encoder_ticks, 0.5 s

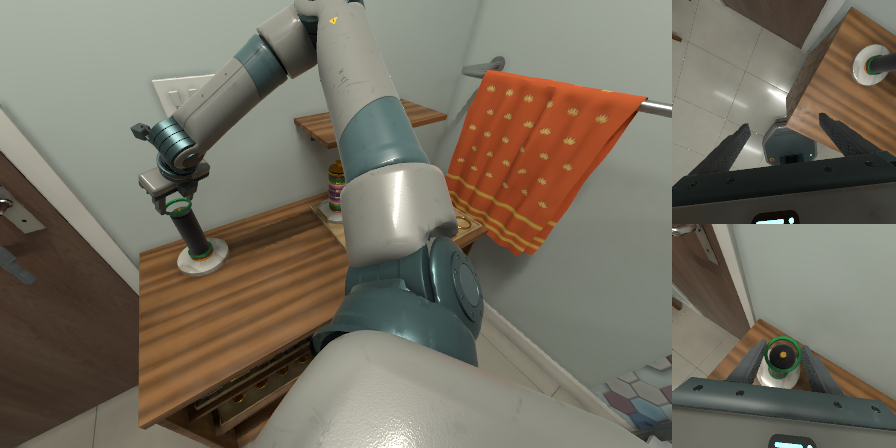R joints -41 133 26 117 61 -44 -91, 685 -387 222, 63 -11 -77, -17 -99 0, 65. L joints 100 10 -77 84 -81 106 -104, 601 -27 306, 0 0 -100, 0 -100 0, 128. Torso joints 630. Base. Head -66 41. Camera 89 -79 603, 30 -69 -66, -92 -40 0
1581,3563,2347,3377,2742,1552,1010,65,3190,2158,1177,3000,1123,3254,869,128,630,0,0,2048,1292,2516

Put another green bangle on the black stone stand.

1540,3557,2351,3380,2685,1551,1052,60,3189,2158,1176,2999,1123,3254,869,128,630,0,0,2048,1292,2516
